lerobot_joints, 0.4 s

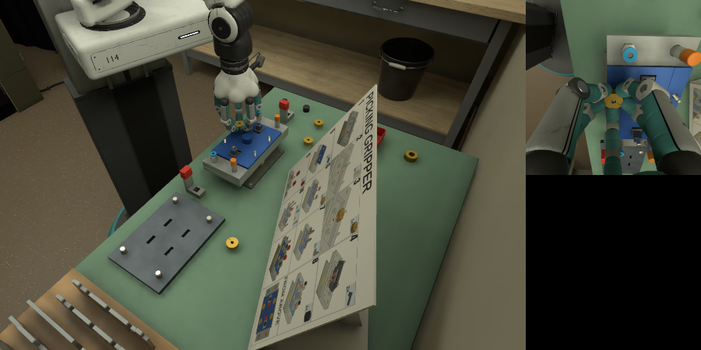R joints -29 20 143 0 17 60, 333 154 82, 0 0 -100, 86 -52 0, 19, tips 0 -17 147, 17 -4 146, 10 14 147, -11 13 147, -16 -6 147. Torso joints 775. Base. Camera 938 -186 636, -57 38 -73, 57 82 -2
{"j1.pos": -29.3, "j2.pos": 20.1, "j3.pos": 143.1, "j4.pos": 0.2, "j5.pos": 16.8, "j6.pos": 60.3, "grip.pos": 12, "thumb_x.pos": 0.0, "thumb_y.pos": -17.1, "thumb_z.pos": 146.5, "index_x.pos": 16.6, "index_y.pos": -4.3, "index_z.pos": 146.4, "middle_x.pos": 10.1, "middle_y.pos": 14.3, "middle_z.pos": 146.7, "ring_x.pos": -11.2, "ring_y.pos": 13.4, "ring_z.pos": 146.8, "little_x.pos": -15.9, "little_y.pos": -5.9, "little_z.pos": 146.5, "t1.pos": 774.7, "forward.pos": 0.0, "left.pos": 0.0, "turn_left.pos": 0.0}

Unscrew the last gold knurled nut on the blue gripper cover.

{"j1.pos": -29.3, "j2.pos": 20.0, "j3.pos": 143.0, "j4.pos": -0.2, "j5.pos": 17.1, "j6.pos": 13.0, "grip.pos": 2, "thumb_x.pos": 0.0, "thumb_y.pos": -0.9, "thumb_z.pos": 138.0, "index_x.pos": -6.3, "index_y.pos": -0.8, "index_z.pos": 132.3, "middle_x.pos": -3.6, "middle_y.pos": -5.3, "middle_z.pos": 132.6, "ring_x.pos": 5.4, "ring_y.pos": -3.8, "ring_z.pos": 131.9, "little_x.pos": 5.2, "little_y.pos": 2.6, "little_z.pos": 132.6, "t1.pos": 774.8, "forward.pos": 0.0, "left.pos": 0.0, "turn_left.pos": 0.0}
